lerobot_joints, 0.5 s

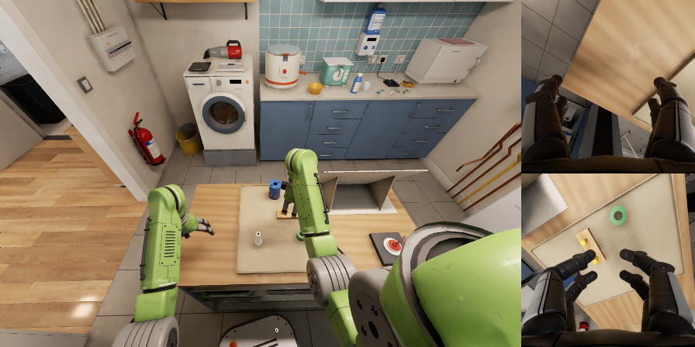R joints 7 -24 80 58 115 152 -32, 465 -249 1015, 0 -2 -100, -78 63 -1, 34, tips 19 -25 146, 18 25 146, -18 26 146, -18 -25 146. L joints -7 -29 82 56 127 139 -118, 455 151 979, 0 0 -100, 31 -95 0, 126, tips 18 74 147, 18 -74 147, -18 -74 147, -18 74 147. Torso joints 803. Base. Camera 110 -21 1649, 66 -18 -73, -26 -97 0
{"right_j1.pos": 6.8, "right_j2.pos": -23.6, "right_j3.pos": 80.5, "right_j4.pos": 57.8, "right_j5.pos": 115.0, "right_j6.pos": 152.2, "right_j7.pos": -32.1, "right_grip.pos": 27, "right_thumb_x.pos": 18.6, "right_thumb_y.pos": -24.8, "right_thumb_z.pos": 146.5, "right_index_x.pos": 18.4, "right_index_y.pos": 24.8, "right_index_z.pos": 146.4, "right_middle_x.pos": -18.4, "right_middle_y.pos": 25.5, "right_middle_z.pos": 146.4, "right_ring_x.pos": -18.4, "right_ring_y.pos": -25.5, "right_ring_z.pos": 146.1, "left_j1.pos": -7.3, "left_j2.pos": -28.9, "left_j3.pos": 81.8, "left_j4.pos": 55.5, "left_j5.pos": 126.8, "left_j6.pos": 138.6, "left_j7.pos": -117.5, "left_grip.pos": 100, "left_thumb_x.pos": 18.4, "left_thumb_y.pos": 74.0, "left_thumb_z.pos": 146.6, "left_index_x.pos": 18.4, "left_index_y.pos": -74.1, "left_index_z.pos": 146.5, "left_middle_x.pos": -18.4, "left_middle_y.pos": -74.1, "left_middle_z.pos": 146.5, "left_ring_x.pos": -18.4, "left_ring_y.pos": 74.1, "left_ring_z.pos": 146.5, "t1.pos": 802.8, "forward.pos": 0.0, "left.pos": 0.0, "turn_left.pos": 0.0}

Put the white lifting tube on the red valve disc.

{"right_j1.pos": -11.3, "right_j2.pos": -27.4, "right_j3.pos": 80.1, "right_j4.pos": 60.6, "right_j5.pos": 118.2, "right_j6.pos": 149.5, "right_j7.pos": -11.4, "right_grip.pos": 27, "right_thumb_x.pos": 18.7, "right_thumb_y.pos": -24.8, "right_thumb_z.pos": 146.2, "right_index_x.pos": 18.4, "right_index_y.pos": 24.7, "right_index_z.pos": 146.4, "right_middle_x.pos": -18.4, "right_middle_y.pos": 25.6, "right_middle_z.pos": 146.4, "right_ring_x.pos": -18.4, "right_ring_y.pos": -26.1, "right_ring_z.pos": 146.0, "left_j1.pos": -7.2, "left_j2.pos": -28.8, "left_j3.pos": 81.7, "left_j4.pos": 55.5, "left_j5.pos": 126.8, "left_j6.pos": 138.6, "left_j7.pos": -117.5, "left_grip.pos": 100, "left_thumb_x.pos": 18.4, "left_thumb_y.pos": 74.0, "left_thumb_z.pos": 146.6, "left_index_x.pos": 18.4, "left_index_y.pos": -74.1, "left_index_z.pos": 146.5, "left_middle_x.pos": -18.4, "left_middle_y.pos": -74.1, "left_middle_z.pos": 146.5, "left_ring_x.pos": -18.4, "left_ring_y.pos": 74.1, "left_ring_z.pos": 146.5, "t1.pos": 802.9, "forward.pos": 0.0, "left.pos": 0.1, "turn_left.pos": 0.0}
